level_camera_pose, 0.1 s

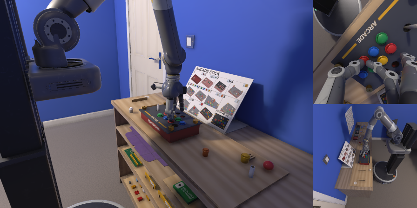R 75 379 814, 0 100 -1, 33 1 94, 3, tips 0 -13 175, 30 104 172, 0 13 177, -30 105 171. Base. Camera 477, 0 36 93, 100 -1 0
R519595453500600499533501594003t500500500i500500500m500500500r500500500 B500500500

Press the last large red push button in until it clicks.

R520593453500600500531500595000t500506497i500497501m500490495r500498502
